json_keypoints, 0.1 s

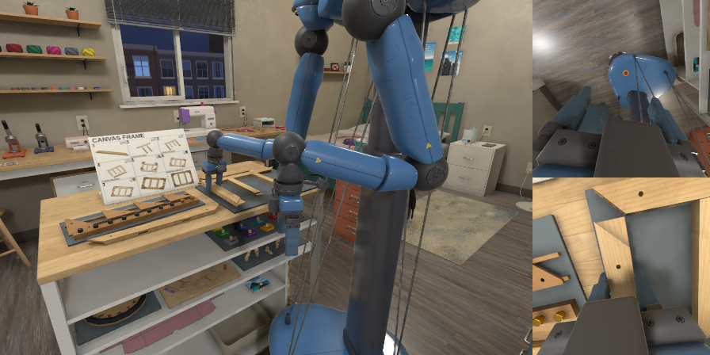R 453 -404 43, 11 -18 -98, -86 -51 0, 40. L 236 206 115, 0 0 -100, 0 -100 0, 94. Base. Camera 357 799 472, -11 -94 -31, -99 12 -1
{"right": {"points": [439.8, -382.6, 160.9, 478.3, -388.9, 43.5, 427.0, -419.0, 43.4]}, "left": {"points": [235.7, 205.5, 235.2, 235.7, 148.5, 115.2, 235.6, 262.5, 115.2]}, "base": [0.0, 0.0, 0.000]}

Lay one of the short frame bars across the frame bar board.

{"right": {"points": [438.1, -381.5, 143.6, 472.4, -390.0, 26.3, 429.7, -415.1, 26.1]}, "left": {"points": [235.6, 205.5, 235.2, 235.6, 148.5, 115.2, 235.5, 262.5, 115.2]}, "base": [-0.1, 0.0, 0.000]}
